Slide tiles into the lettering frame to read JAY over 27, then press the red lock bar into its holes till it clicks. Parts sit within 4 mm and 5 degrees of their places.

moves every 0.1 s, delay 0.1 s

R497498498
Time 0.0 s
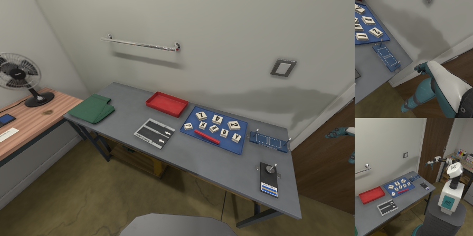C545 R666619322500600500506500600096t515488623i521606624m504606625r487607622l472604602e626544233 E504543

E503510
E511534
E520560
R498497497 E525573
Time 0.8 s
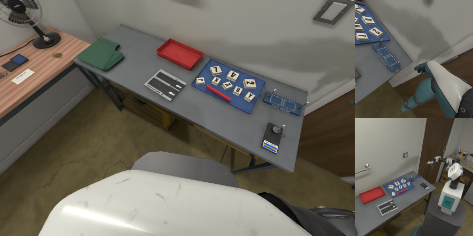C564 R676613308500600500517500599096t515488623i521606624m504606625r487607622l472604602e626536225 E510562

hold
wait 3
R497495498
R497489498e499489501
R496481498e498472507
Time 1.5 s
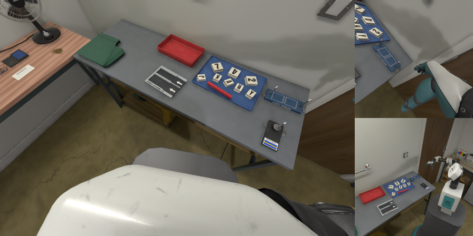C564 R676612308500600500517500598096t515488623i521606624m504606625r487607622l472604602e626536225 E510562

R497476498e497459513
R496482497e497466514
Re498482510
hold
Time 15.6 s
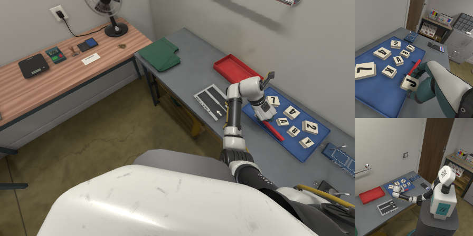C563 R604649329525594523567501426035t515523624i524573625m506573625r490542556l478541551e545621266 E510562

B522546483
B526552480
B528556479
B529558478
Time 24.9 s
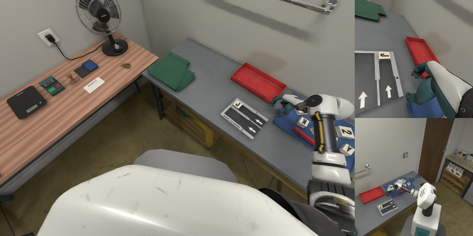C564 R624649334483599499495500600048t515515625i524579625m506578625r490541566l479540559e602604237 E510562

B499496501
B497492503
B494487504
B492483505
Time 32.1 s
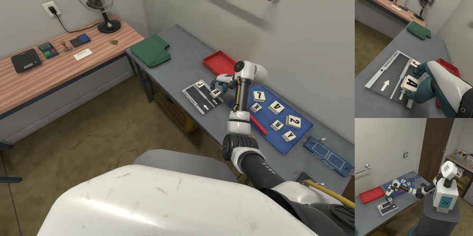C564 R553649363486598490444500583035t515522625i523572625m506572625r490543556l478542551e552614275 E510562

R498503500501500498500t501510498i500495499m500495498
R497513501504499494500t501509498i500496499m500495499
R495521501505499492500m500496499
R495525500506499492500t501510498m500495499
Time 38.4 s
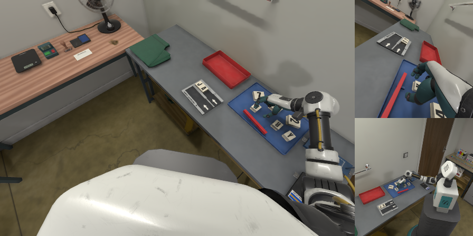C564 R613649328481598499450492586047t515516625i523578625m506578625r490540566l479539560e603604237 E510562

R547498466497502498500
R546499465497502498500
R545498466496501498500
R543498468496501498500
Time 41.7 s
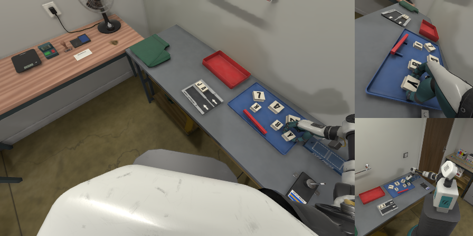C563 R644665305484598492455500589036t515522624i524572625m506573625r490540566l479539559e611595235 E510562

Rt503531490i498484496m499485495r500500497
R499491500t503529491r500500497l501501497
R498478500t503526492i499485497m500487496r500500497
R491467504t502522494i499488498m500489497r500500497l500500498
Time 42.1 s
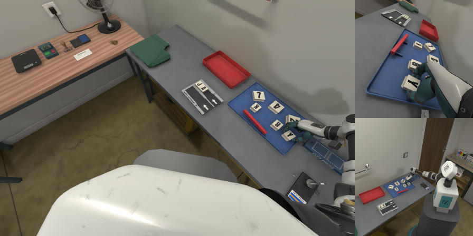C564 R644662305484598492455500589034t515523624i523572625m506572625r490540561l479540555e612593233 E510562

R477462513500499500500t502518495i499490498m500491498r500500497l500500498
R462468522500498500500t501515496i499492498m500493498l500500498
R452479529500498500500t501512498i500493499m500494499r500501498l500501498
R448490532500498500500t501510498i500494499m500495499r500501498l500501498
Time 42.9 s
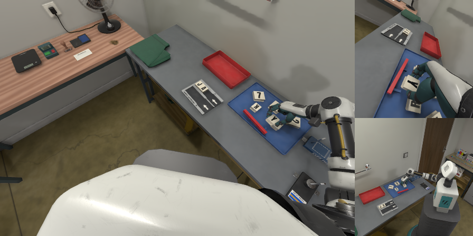C564 R614649324485599492451500587035t515522624i524572626m506573625r490541557l478541551e603604237 E510562

R447498533500498500500t501511498r499501499
R447499533500498500500
R448498533500498500500
R448498532500497500500
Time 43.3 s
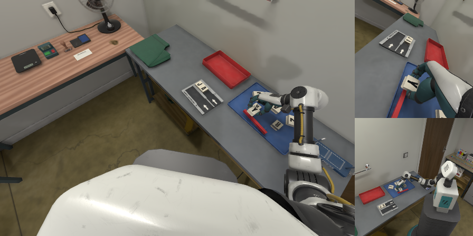C564 R591649339484598491449500586035t515522624i523572626m506573625r490542556l478541551e586614251 E510562

R447498532
R447498532501498500500
R447498532501498500500
R449498531500498499500
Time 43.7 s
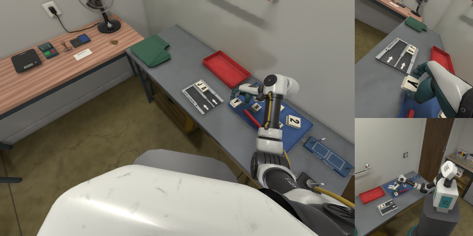C564 R573649351484598491446499584035t515522624i523572626m506573625r490542556l478541551e567617265 E510562

R452498529500498499500
R460498524500498500500
R471498517
R484498509
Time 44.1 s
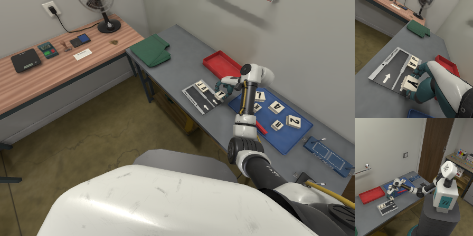C564 R556649362485598490444500583035t515522624i523572626m506573625r490542556l478541551e553614275 E510562

hold
R498498500
hold
hold
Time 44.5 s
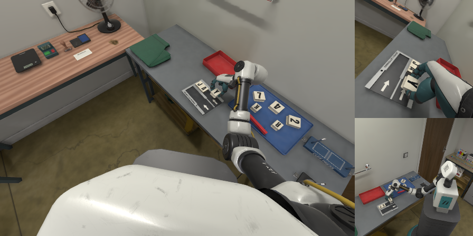C564 R553649363485598490444500583035t515522624i523572626m506573625r490542556l478541551e552614275 E510562

hold
hold
R500499499
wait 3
R497508499503500496500
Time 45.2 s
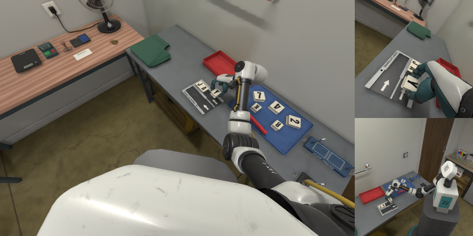C564 R553649363485598490444500583035t515522624i523572626m506573625r490542556l478541551e552614275 E510562

R495517500506500492500
R494524500506500491500t502511498m500494498r500501500
R495524500505500492500
R498518499
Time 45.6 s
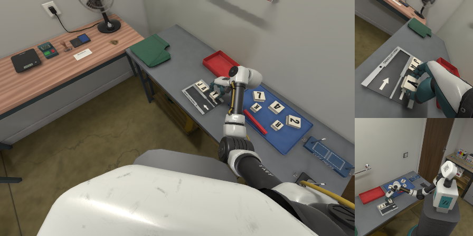C564 R553658364495600497444500583035t516522624i523572626m506572625r490543556l478541551e547616272 E510562

R499510499
R499504499501500500500
R498503499
R497502498t501512497
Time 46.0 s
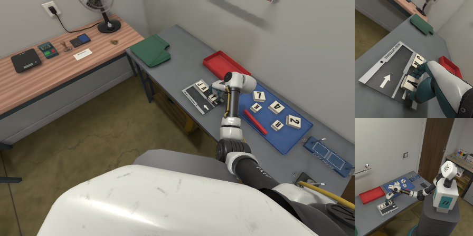C564 R552662364496600498444499583035t516522624i523572626m506572625r490543556l478541551e546617271 E510562

R496501498499500501500
R498502499496500506500
R501503500493500510500t501515497i499492498m500493498
R501503500494500509500t502518497i500491498m500492498
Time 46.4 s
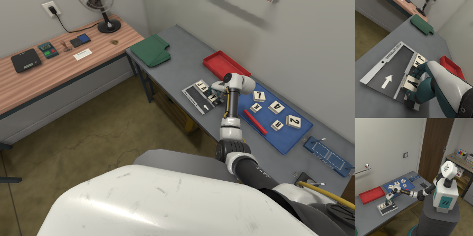C564 R552663364491599495444499583035t515522624i523572625m506572625r490543556l478541551e549616273 E510562

Rt502518496m500492497
Rt502519496
Rt502517496
Rt502516497i499492499m499493498
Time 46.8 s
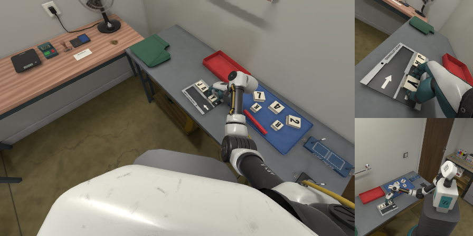C564 R552664364485599491444499583035t515522624i524571625m506572624r490543556l478541551e550615274 E510562

Rt501508498i499496499m500497499
Rt500501500i500500499m501500500
Rt500498500i500502500m500502500
Rt500496500i500504500m500504500
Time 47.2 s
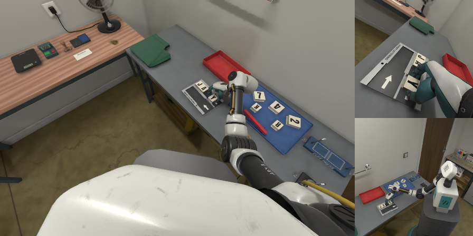C564 R552664364485599491444499583039t515519624i524573625m506573625r490543556l478541551e550615274 E510562

Rt500494500i500506500m500506500r500499502l500499501
Rm500507501r500499504l501497503
Rt500498500m500506501l501498505
Rr500499506l500499503
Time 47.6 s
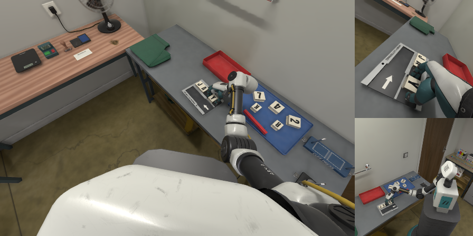C564 R552664364485599491444499583049t515515624i524578625m506579625r490542560l479539554e550615274 E510562

Rm500503501r500499505l500500502
R499498500r500499505l500500502
R499497500501500501500r500500502
R500495500504499503500r500500501l501500502
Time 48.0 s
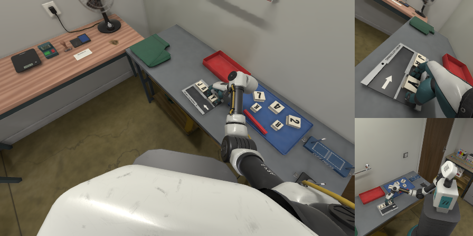C564 R552663364485598492444498583050t515515624i524579625m507582626r490540565l478539557e551615274 E510562

R499493502508499505500m500498500l501500502
R497492505512500507500m500497499
R494493508514500509500
R493495508513500509500
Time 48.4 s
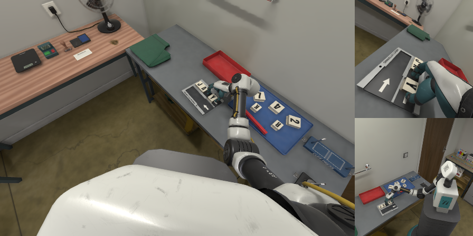C564 R550661366476597505444482581049t515515624i524579625m506579625r490540566l479539559e553617270 E510562

R491496511510500506500m500499500l500500501
R488497515505500503500
R487497516
R490498513
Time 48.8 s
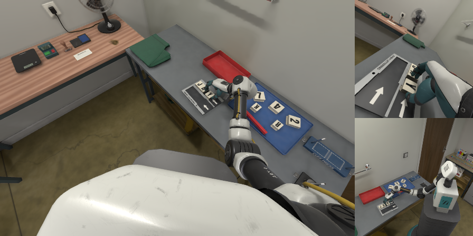C564 R546660372470594514446471579048t515515624i524579625m506578625r490540566l479539560e553616272 E510562

R494499506
hold
hold
R500486497t500494500i500506500m500507500
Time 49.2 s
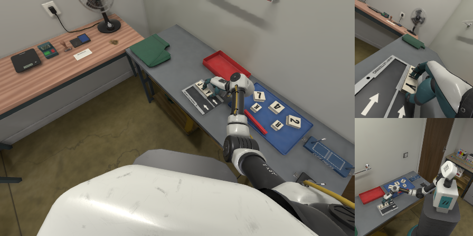C564 R545661374470595514446471579049t515515624i524579625m506578625r490540566l479539560e552615274 E510562

R504475495500501500500t500487500i500511500m500511500
R520470489499505499500t500490500
R536475482497509499500t500495500
R549483478497512498500
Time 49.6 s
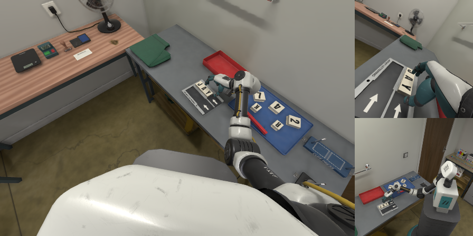C564 R555650369472595514452474584070t515504624i524589625m507589625r490540566l479539560e556617269 E510562

R553491476496513498500
R555496476496514498500
R554497477496514499500
R554498476496514499500
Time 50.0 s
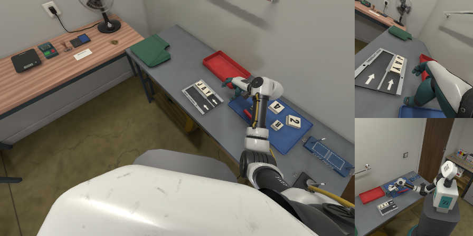C564 R574649361477596514467479592070t515504625i524589625m507589625r490540566l479539560e569619259 E510562

R555498476496514498500
R555499476496514498500
R555498476496515499500
R554498476496515500500
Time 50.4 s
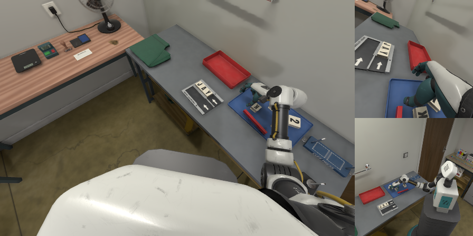C564 R600649350481597513488485598070t515504625i524590625m507589625r490540566l479539560e584616248 E510562

R554498477496514499500
R555499476496514499500
R555498477496514500500
R555498476496514500500
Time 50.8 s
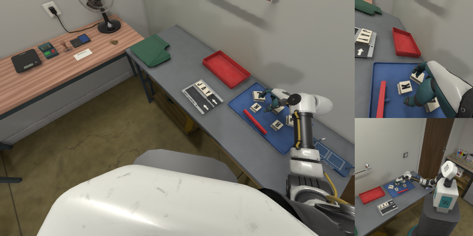C564 R622649341483598511507491599070t515504625i524590625m507589625r490540566l479539560e596610239 E510562

R555497476496514500500
R555498476496514500500
R555498477496514501500
R552498478496514501500
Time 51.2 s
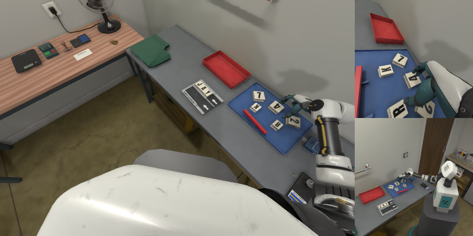C563 R644649332484598508526496596070t515504625i524590625m507589625r490540566l479539560e606601235 E510562

R546498480496512501500
R534498485497509500500
R522498490498506500500
R510498495
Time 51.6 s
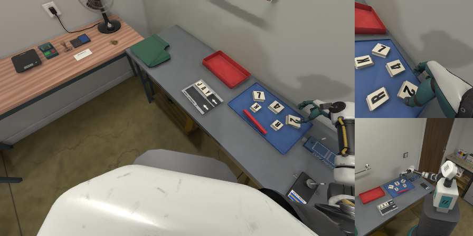C564 R657649327484598507537500593070t515504625i524590625m506589625r490540566l479539560e609596236 E510562

R503498497
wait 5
R498498500
hold
R498498500
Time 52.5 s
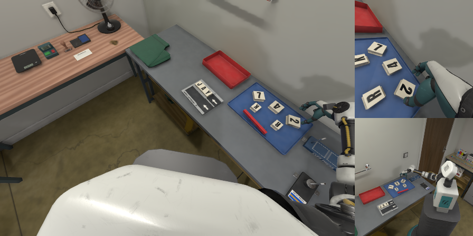C564 R658649327484598506537500593070t515504625i524590625m507589625r490540566l479539560e609596236 E510562

hold
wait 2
R500509498500501500500
R501521497
R501530497
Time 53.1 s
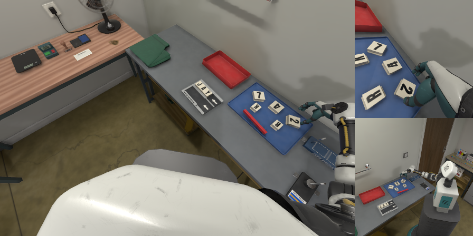C563 R658655326484598506538500592070t515504625i524590625m507589625r490540566l479539560e608598237 E510562

R501529498501501499500
R500524498
R499517499
R499507499
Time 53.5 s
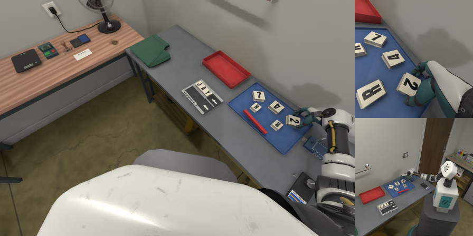C564 R659664326484598507539499592070t515504625i524590625m507589625r490540566l479539560e605601241 E510562

hold
R499498499
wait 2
Rt500504500i500494501m500495501
hold
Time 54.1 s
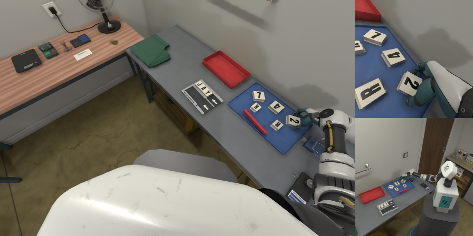C564 R659665326484599507539499592069t515505625i524588625m507589625r490540566l479539560e605601241 E510562

Rt500504500i500495500m500495500
Rt500504500i500497500m500495500
Rt500504500i500497500m500495500
Rt500504500m500497500
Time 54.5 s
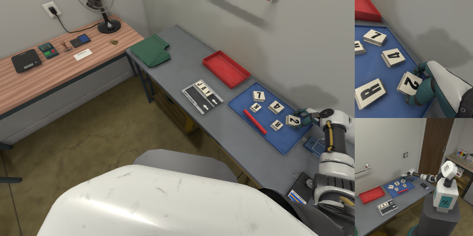C564 R659665326485599507539499592059t515509625i524583626m507583625r490540566l479539560e605601241 E510562

Rt500506500i500497500m500497500
Rt501522497i499490499m499490498r500500498l500501498
Rt503536492i499482497m499482495r500500497l501500497
Rr500500497l501501497
R499492499t502529494i499484497m500484496r500500497l501501497
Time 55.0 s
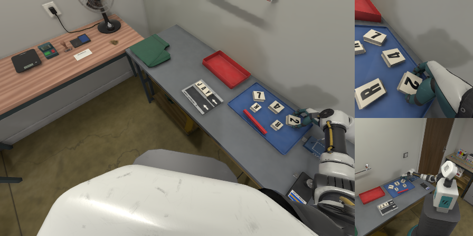C564 R659665326485599507539499592054t515512624i524581625m506581625r490540563l479539557e605601241 E510562

R499480499t502522497i499487499m500487498r500500497
R491468500500498500500t501516498i499491499m500491499r500500497l500500498
R476462501500495500500t501512499i499493500m499493499r500500497l500500498
R460466502500492500500t501509499i499495499m499494499l500500498
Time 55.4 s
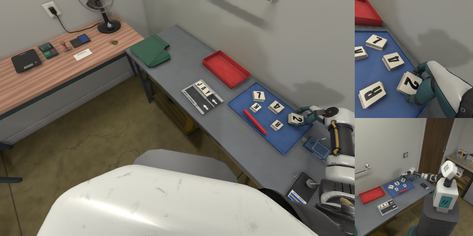C564 R653653326484599507535499594055t515511624i524581626m506581625r490540559l479540554e607599235 E510562

R449477502500490500500t501507500i500496500m500495500r500501498l500501498
R443488502500489501500m500496500
R441494503500488501500t500509500i500495500m500495499r500502499
R441497504500487500500t500514499i499494500m500494499
